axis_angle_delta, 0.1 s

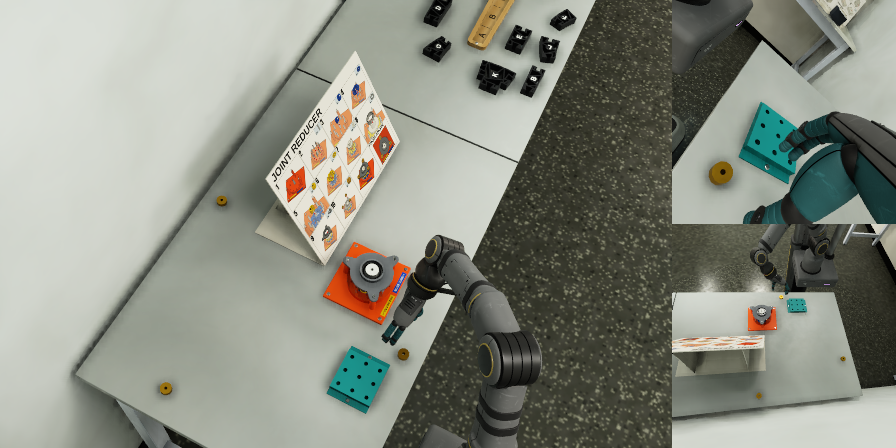R 311 -239 96, 1 0 -100, 28 96 0, 62, tips 13 2 105, 18 77 105, 3 77 105. Base. Camera 212 411 1598, 20 -47 -86, -89 -46 4

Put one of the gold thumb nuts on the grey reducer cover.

position: -2.2 1.8 -3.2; rotation: 0.08 0.04 1.00 6.1; thumb: 0.0 0.0 0.0; index: 0.0 -0.1 0.0; middle: 0.0 0.0 0.0
